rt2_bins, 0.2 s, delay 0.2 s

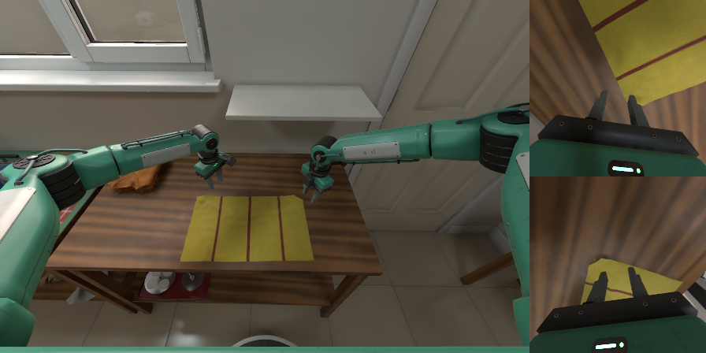R 630 -168 87, -1 8 -100, -86 -51 -3, 39. L 693 192 91, 2 0 -100, -82 57 -1, 39. Base. Head 0 45. Camera 139 0 681, 70 0 -71, 0 -100 0

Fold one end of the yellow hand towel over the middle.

0 100 129 126 125 126 154 165 121 94 125 130 124 106 165 128 128 128 128 128
